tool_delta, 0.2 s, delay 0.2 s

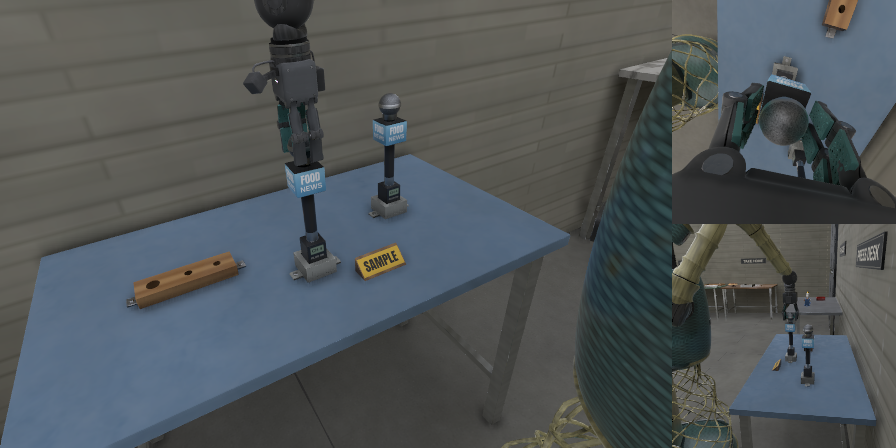R -78 250 667, 0 100 1, -40 -1 92, 58. Base. Camera 526, -3 53 85, 100 6 0

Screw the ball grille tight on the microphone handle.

R500498500500501400500 B500500500
